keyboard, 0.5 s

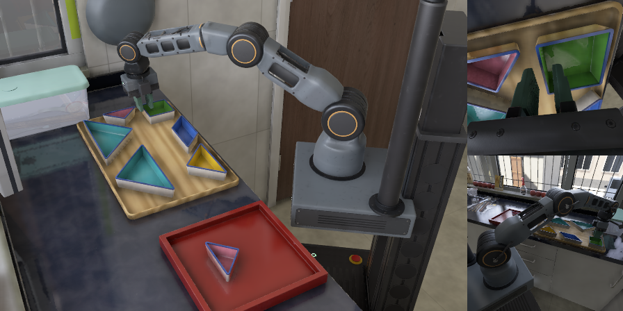R -264 769 1378, 8 100 5, 87 -9 48, 21. Base. Camera 827, 0 57 82, 100 -1 0

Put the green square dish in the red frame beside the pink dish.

> f19
